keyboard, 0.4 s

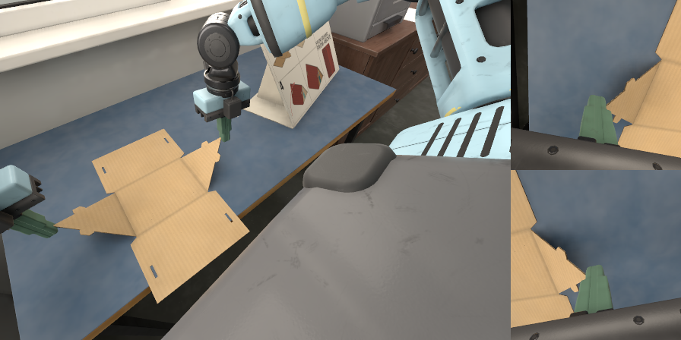R -75 358 388, -8 100 -6, 77 10 63, 0. L -368 359 149, 8 100 5, 76 -9 64, 0. Base. Camera 429, 0 79 62, 100 0 0

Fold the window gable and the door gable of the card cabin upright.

R> a29 r26 s24 k9 j10 L> d29 r26 w24 i9 l10
